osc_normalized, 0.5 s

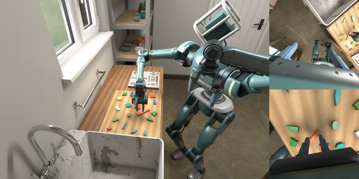R 458 -175 70, -1 0 -100, 82 -57 -1, 32. L 381 239 451, 0 0 -100, 0 -100 0, 110. Base. Camera 867 614 887, -35 -74 -58, -90 44 -3

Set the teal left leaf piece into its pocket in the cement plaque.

[0.194, 0.506, -0.001, 0.000, 0.000, 0.000, 0.42, 0.000, 0.000, 0.000, 0.000, 0.000, 0.000, -1.00, 0.000, 0.000, 0.000]
